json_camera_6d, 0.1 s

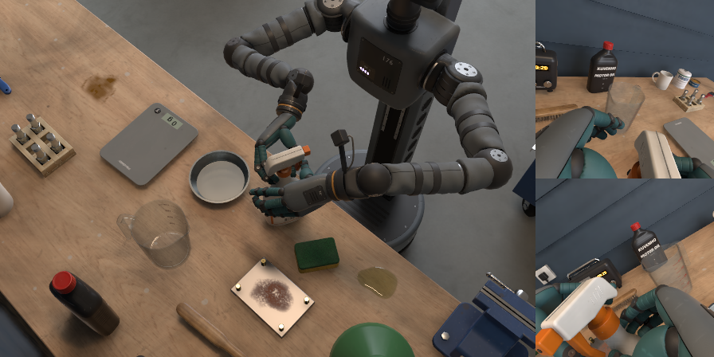R 34 -9 1217, 30 95 -13, -95 28 -15, 25, tips 16 29 123, 22 67 126, 4 71 126, -13 74 122, -27 64 110. L 21 3 1178, -46 -22 86, 80 -54 28, 96, tips 12 23 118, 21 -106 124, 4 -106 125, -13 -107 122, -28 -104 102. Camera 1232, -3 -50 -86
{"right": {"position": [0.034, -0.009, 1.217], "rotation": [0.108, -0.169, -0.980, -0.948, 0.279, -0.152], "gripper": 0.025, "thumb": [0.016, 0.029, 0.123], "index": [0.022, 0.067, 0.126], "middle": [0.004, 0.071, 0.126], "ring": [-0.013, 0.074, 0.122], "little": [-0.027, 0.064, 0.110]}, "left": {"position": [0.021, 0.003, 1.178], "rotation": [-0.398, -0.814, -0.424, 0.795, -0.536, 0.282], "gripper": 0.096, "thumb": [0.012, 0.023, 0.118], "index": [0.021, -0.106, 0.124], "middle": [0.004, -0.106, 0.125], "ring": [-0.013, -0.107, 0.122], "little": [-0.028, -0.104, 0.102]}}

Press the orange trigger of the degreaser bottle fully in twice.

{"right": {"position": [0.043, -0.007, 1.220], "rotation": [0.100, -0.165, -0.981, -0.942, 0.302, -0.147], "gripper": 0.010, "thumb": [0.020, 0.065, 0.107], "index": [0.020, 0.042, 0.117], "middle": [0.005, 0.054, 0.120], "ring": [-0.012, 0.065, 0.120], "little": [-0.027, 0.064, 0.110]}, "left": {"position": [0.011, 0.006, 1.176], "rotation": [-0.400, -0.811, -0.426, 0.790, -0.541, 0.288], "gripper": 0.096, "thumb": [0.016, 0.008, 0.124], "index": [0.021, -0.106, 0.124], "middle": [0.004, -0.106, 0.125], "ring": [-0.013, -0.107, 0.122], "little": [-0.028, -0.104, 0.102]}}
